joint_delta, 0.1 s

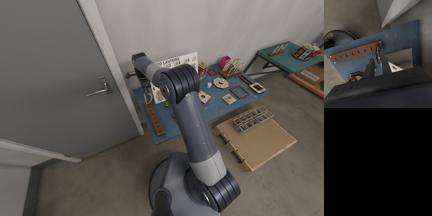R joints -50 54 49 0 78 -85, 443 461 167, -1 0 -100, 71 71 -1, 21. Torso joints 503. Base. Camera 8 180 716, 52 19 -83, 35 -94 0

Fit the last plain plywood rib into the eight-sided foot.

R499505515497476501479 B500500500
